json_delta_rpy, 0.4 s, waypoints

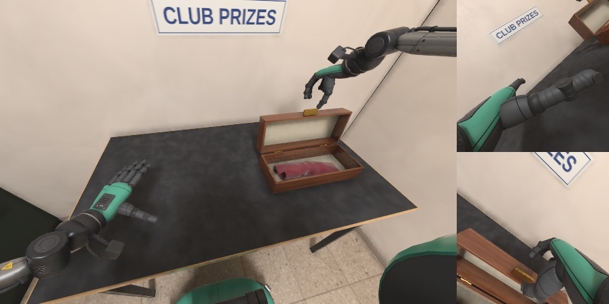R 592 -427 271, 6 0 -100, 100 3 6, 52, tips 15 13 124, 23 80 125, 7 80 125, -10 40 66, -22 39 60. L 439 200 63, 48 -19 -86, -80 31 -52, 96, tips 123 -8 35, 27 -143 96, 5 -153 102, -18 -145 97, -40 -123 85. Base. Camera 141 -17 517, 69 -16 -70, -19 -98 3

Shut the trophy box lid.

{"right": {"position": {"x": 4.9, "y": 0.0, "z": -0.8}, "rotation": {"roll": 0.0, "pitch": -0.5, "yaw": 0.0}, "thumb": {"thumb_x": 0.1, "thumb_y": -0.4, "thumb_z": 0.0}, "index": {"index_x": -0.1, "index_y": 0.4, "index_z": 0.1}, "middle": {"middle_x": 0.0, "middle_y": 0.5, "middle_z": 0.1}, "ring": {"ring_x": -0.1, "ring_y": 0.4, "ring_z": -0.6}, "little": {"little_x": 0.2, "little_y": -0.3, "little_z": -0.6}}, "left": {"position": {"x": -0.7, "y": -0.1, "z": 0.7}, "rotation": {"roll": 0.0, "pitch": -0.1, "yaw": 0.0}, "thumb": {"thumb_x": 0.1, "thumb_y": 0.1, "thumb_z": 0.0}, "index": {"index_x": 0.0, "index_y": 0.1, "index_z": 0.1}, "middle": {"middle_x": 0.2, "middle_y": -0.1, "middle_z": 0.1}, "ring": {"ring_x": 0.0, "ring_y": -0.2, "ring_z": -0.1}, "little": {"little_x": 0.1, "little_y": 0.1, "little_z": 0.1}}, "base": {"forward": -0.1, "left": -0.1, "turn_left": 0.0}}
